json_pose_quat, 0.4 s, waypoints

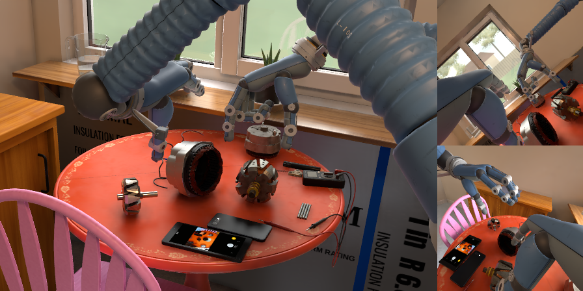R 799 187 167, -30 22 -93, 59 81 0, 77, tips 27 4 198, 27 145 200, 11 70 119, -18 64 106. L 794 397 234, 51 -37 -78, -48 63 -61, 154, tips 26 17 196, 37 -167 198, 7 -168 200, -22 -169 194. Camera -304 768 671, 84 -37 -39, -38 -92 5
{"right": {"position": [0.799, 0.187, 0.167], "rotation": [0.181, -0.303, -0.934, -0.058], "gripper": 0.077, "thumb": [0.027, 0.004, 0.198], "index": [0.027, 0.145, 0.200], "middle": [0.011, 0.070, 0.119], "ring": [-0.018, 0.064, 0.106]}, "left": {"position": [0.794, 0.397, 0.234], "rotation": [0.185, -0.329, 0.883, -0.277], "gripper": 0.154, "thumb": [0.026, 0.017, 0.196], "index": [0.037, -0.167, 0.198], "middle": [0.007, -0.168, 0.200], "ring": [-0.022, -0.169, 0.194]}}

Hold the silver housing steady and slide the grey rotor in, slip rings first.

{"right": {"position": [0.798, 0.187, 0.123], "index": [0.027, 0.145, 0.199]}, "left": {"position": [0.794, 0.397, 0.189]}}
